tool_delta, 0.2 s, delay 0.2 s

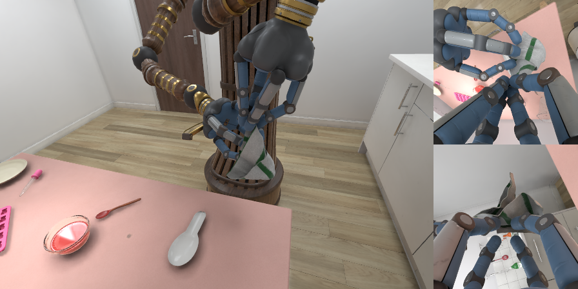R 66 287 410, 54 14 -83, 68 51 52, 31, tips 0 -25 179, 25 0 179, 0 25 179, -25 0 179. L 52 200 382, -34 94 4, 94 34 -3, 9, tips 0 22 176, 9 6 183, 1 -6 182, -8 5 183. Camera 1309, -4 56 83, 100 7 0

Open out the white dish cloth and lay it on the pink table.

R501499519500500500484t500508500i491500499m500491499r509500499 L500500500500500500491t500500500i479494489m499517491r520495490
